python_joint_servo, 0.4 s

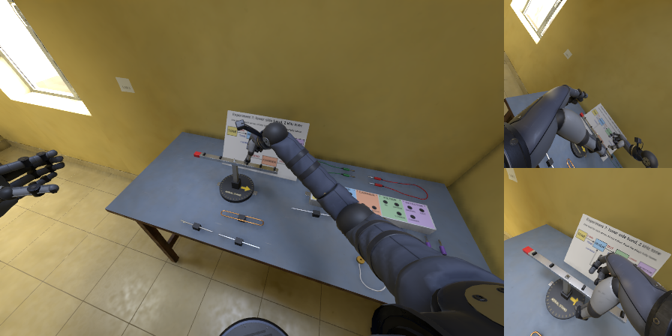R joints 44 19 -33 87 24 -73 56, 676 -113 270, 12 39 -91, 96 -27 1, 41, tips 16 7 121, 15 83 117, 6 43 74, -10 40 66, -22 39 59. L joints 1 29 40 130 81 -69 65, 456 317 492, 42 -90 -11, -90 -43 4, 96, tips 15 12 123, 21 -106 124, 4 -106 125, -13 -107 122, -28 -104 102. Torso joints 882. Base. Head -12 45. Camera 129 -18 755, 69 -14 -71, -21 -98 0
right.servo_j([0.767, 0.332, -0.582, 1.516, 0.426, -1.278, 0.979])
right.gripper.move(0.041)
right.move_thumb(0.016, 0.007, 0.121)
right.move_index(0.015, 0.083, 0.117)
right.move_middle(0.006, 0.043, 0.074)
right.move_ring(-0.010, 0.040, 0.066)
right.move_little(-0.022, 0.039, 0.059)
left.servo_j([0.017, 0.513, 0.697, 2.264, 1.408, -1.199, 1.126])
left.gripper.move(0.096)
left.move_thumb(0.015, 0.012, 0.123)
left.move_index(0.021, -0.106, 0.124)
left.move_middle(0.004, -0.106, 0.125)
left.move_ring(-0.013, -0.107, 0.122)
left.move_little(-0.028, -0.104, 0.102)
torso.move(0.882)
base.move(0.000, 0.000, 0.000)
head.move(-0.208, 0.793)

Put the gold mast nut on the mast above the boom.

right.servo_j([0.697, 0.577, -0.463, 1.721, 0.821, -1.295, 0.643])
right.gripper.move(0.027)
right.move_thumb(0.015, 0.016, 0.108)
right.move_index(0.016, 0.075, 0.107)
right.move_little(-0.021, 0.039, 0.059)
left.servo_j([0.017, 0.513, 0.696, 2.266, 1.406, -1.199, 1.128])
